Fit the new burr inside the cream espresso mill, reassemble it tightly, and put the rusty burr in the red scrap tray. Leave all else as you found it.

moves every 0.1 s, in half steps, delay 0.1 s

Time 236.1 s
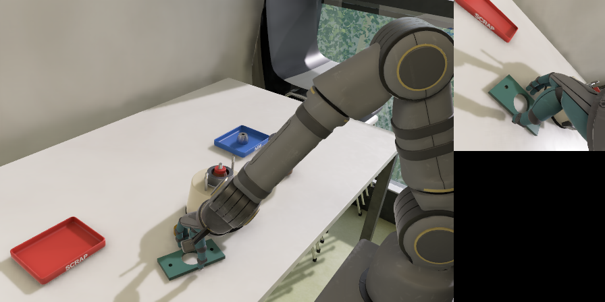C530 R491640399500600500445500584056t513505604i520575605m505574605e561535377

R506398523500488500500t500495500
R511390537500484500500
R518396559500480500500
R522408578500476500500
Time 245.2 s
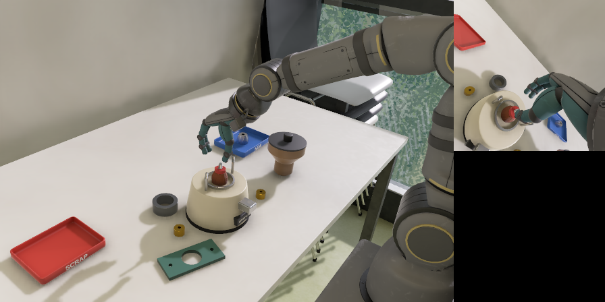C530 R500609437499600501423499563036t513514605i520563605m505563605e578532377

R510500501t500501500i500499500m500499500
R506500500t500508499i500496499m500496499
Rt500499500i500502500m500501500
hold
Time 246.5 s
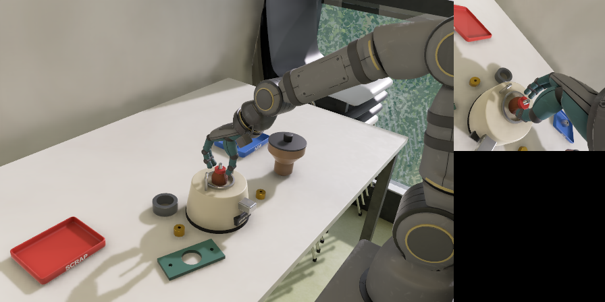C530 R502619437500600500421500561032t513517604i520562605m505562605e576532378

R500526500
hold
hold
Rt500503500i500498500m500498500
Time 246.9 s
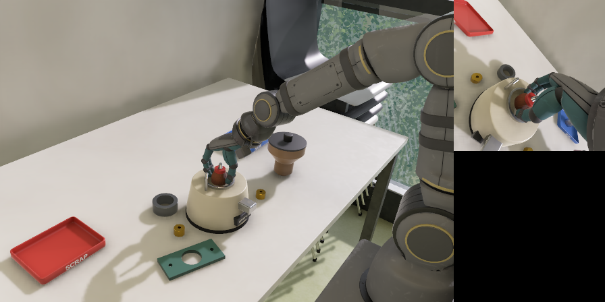C530 R502623437500600500421500561033t513516604i520562605m505562605e574533380

Rt500505500i500496500m500496500
hold
Rt500499500i500499500m500501500
Rt500507499i500498500m500498500
Rt501514497i499495499m500495498
R500498502t502520495i499492498m500491497
R500488502500498500500
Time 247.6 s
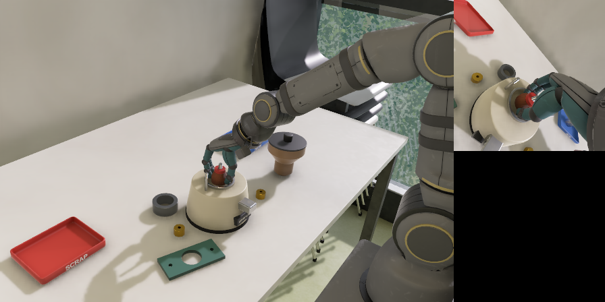C530 R502623437500600500421500561028t513519604i520560605m505560605e573533380

R500478502t501519495i499491498m500491498
R500466502
R500458502
R500456502t501513497i500494499m499494498
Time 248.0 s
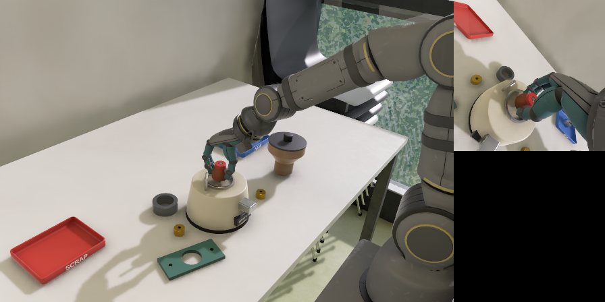C530 R502619437500600500421500561027t513519604i520559605m506559605e575532379

R500456502t501515496m499493497
R500460502t501517495i499492498m499492497
R500466502t501513497i499494499m500494498
R500476502t501514497
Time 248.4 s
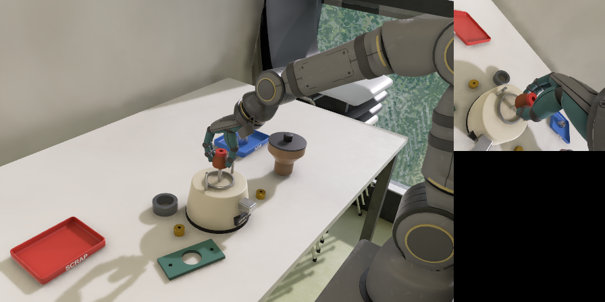C530 R502611437500600500421500561027t513520604i520559605m505559605e579532377

Rt501516496i499493498m500492498
Rt501518495i499491498m500491497
Rt501519495
hold
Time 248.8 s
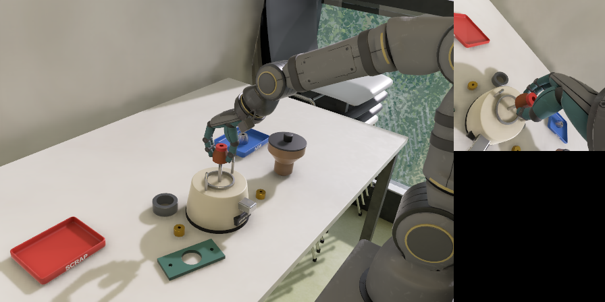C530 R502610437500600500421500561026t513520604i520559605m506559605e579532377

R502498504t502519495
R507494521
R515488543500496500500
R526488578500494500500
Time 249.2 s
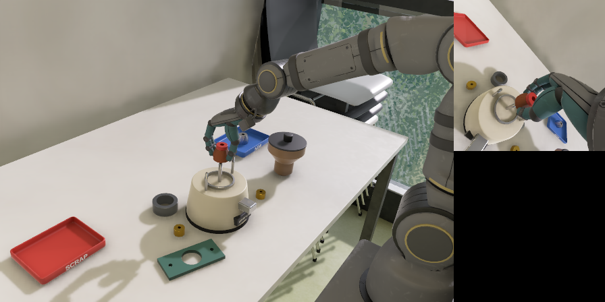C530 R503609440500600500420500560026t513520604i520559605m506559605e579532377

R535492605500490500500
R541510621500490500500
R541530621500488500500
R537564605502488500500
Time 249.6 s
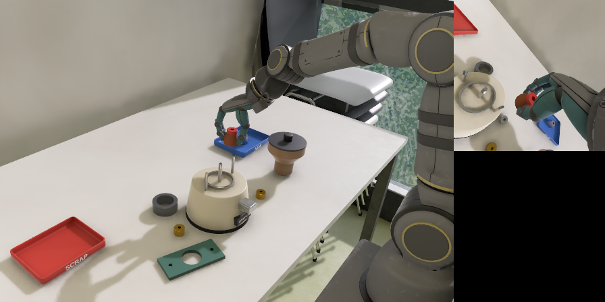C530 R510610459501600499417501555026t513520604i520559605m506559605e571534385

R528592582502488502500
R518618553502490502500
R512626533502492500500
R505618514500494500500
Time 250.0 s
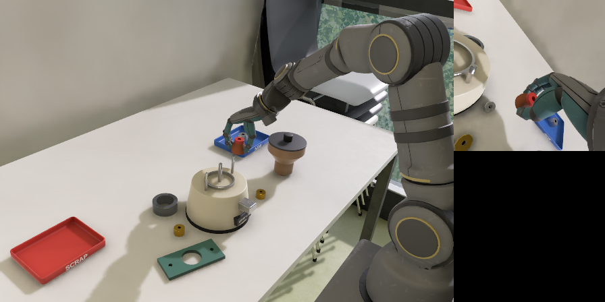C530 R514629471500600500413500550026t513520604i520559605m506560605e564540399

R502598506500496500500
R500568500
R500544500t502514497i499493499m500493498
R500522498t500505499i500498499m500498499
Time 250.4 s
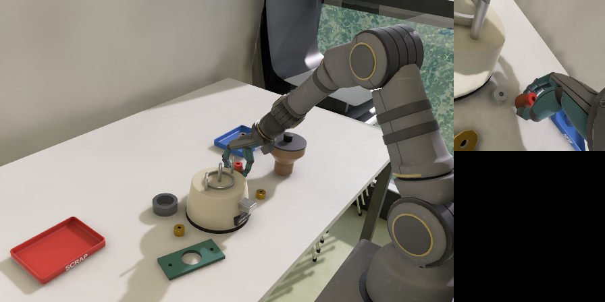C530 R514643472500600500412500548026t513520604i520559605m506560605e562545407

Rt500499500i500501500m500501500
Rt500499500
R500500500t500498500i500502500m500502500
Rt500498500i500502500m500502500
Rt500494500i500506500m500506500
Rt500495500i500505500m500505500
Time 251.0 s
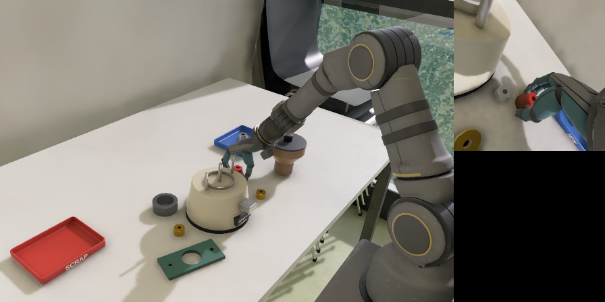C530 R514644472500600500412500548034t513516605i520563605m506563605e562546408

Rm500503500
hold
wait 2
R500482500
R500464500
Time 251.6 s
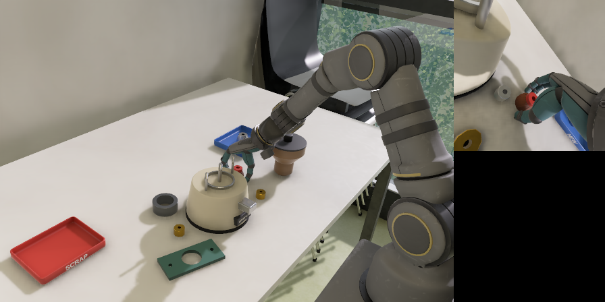C530 R514644472500600500412500548041t513512605i521566605m506566605e562545407

R500444500
R502440506
R503448536500508500500
R505466573500520500500
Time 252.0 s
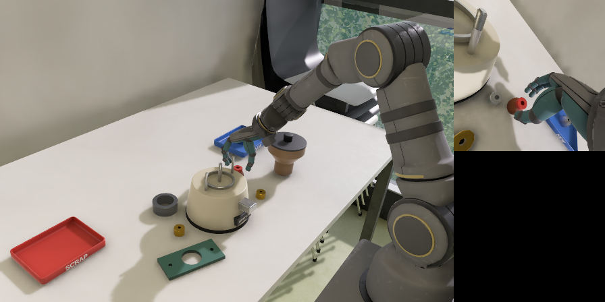C530 R514635472500600500413500548041t513512605i521566605m506566605e563543404

R506482605500528500500
R507492621500532500500e460550547
R511498627500534500500
R511502629502534500500
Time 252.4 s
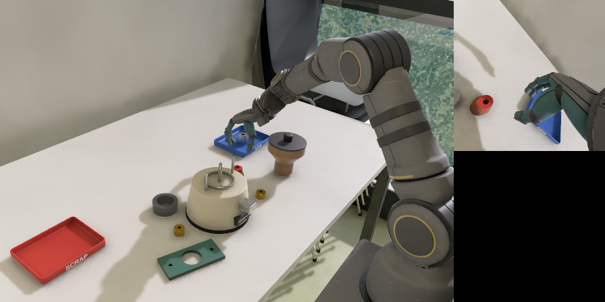C530 R515632490500600500422500562041t513512605i521566605m506566605e559548408

R511504629502534500500
R509508623502532500500
R507514597502526500500
R503518564502520500500
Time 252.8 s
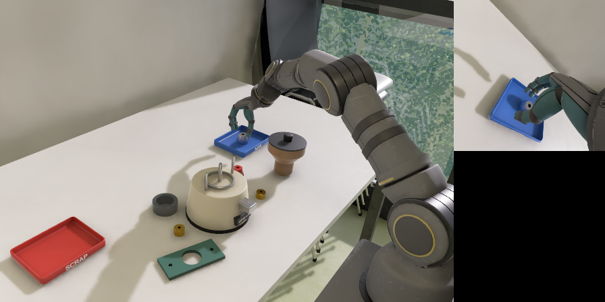C530 R517633514500600500437500578041t513512605i521566605m506566605e552566422

R503514536502512500500
R501508518
R501504508
R500502504500502500500
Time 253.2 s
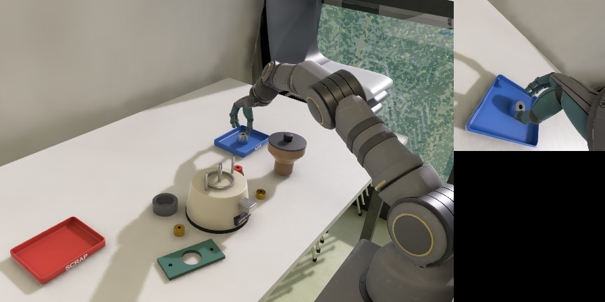C530 R517635519500600500441500581041t513512605i521566605m506566605e552571425

R500500502
hold
hold
R506516498
R510530499t500503500i499497500m500497500
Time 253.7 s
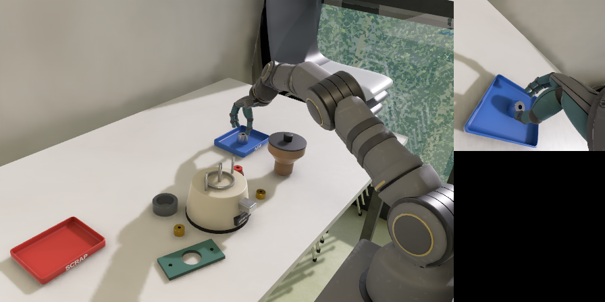C530 R517635519500600500442500581041t513512605i521566605m506566605e552572425

R510544501t500505500i499498500m500498500
R504544500t501511499i499495500m500495499
R502532500t500503500i500498500m500498500
Rt500499500m500499500
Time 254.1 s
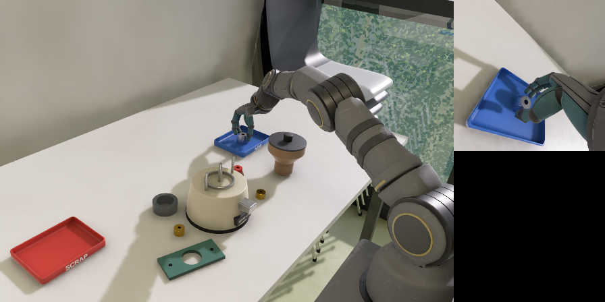C530 R519642519500600500442500581032t513518604i520563605m506563605e553574426

Rt499496500
Rt500501500m500498500
Rt500504500m500495500
hold
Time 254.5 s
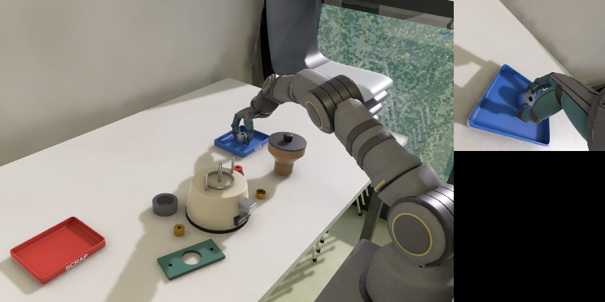C530 R519643519500600500442500581033t513517604i520563605m506563605e553574426

Rt500504500m500498500
Rt500504499i500497499m500498499
Rt501511497i500494499m499495498
Rt501517495i499491498m499491497
Rt501515496i499493499m499492497
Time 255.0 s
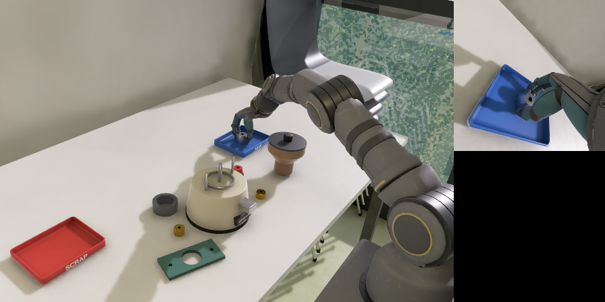C530 R519643519500600500442500581027t513520604i520561605m505560605e553574426

R500496500t500512497m500493498
R500490500
R500482500
R500478500
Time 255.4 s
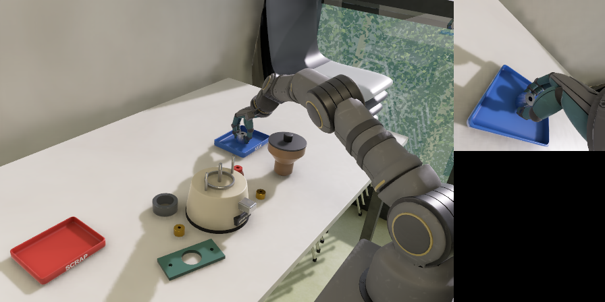C530 R519643519500600500442500581027t513521604i520561605m505560605e553574426

R500478500
R500484500
R500490500t501514497i499493499m500492498
Rt501516496i499492499
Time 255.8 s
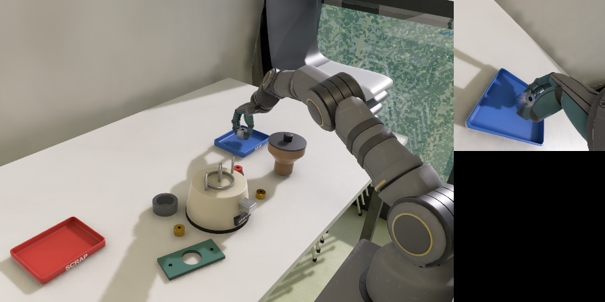C530 R519639519500600500442500581027t513521604i520561605m505560605e553572426

Rt501517495i499491498m500491497
hold
R500494500
R500476500500498500500
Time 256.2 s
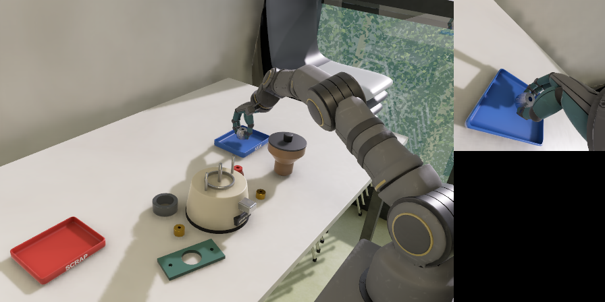C530 R519639519500600500442500581026t513521604i520561605m505560605e553572426

R502452498
R505418490500496500500
R507394480500494500500
R515380465500492500500
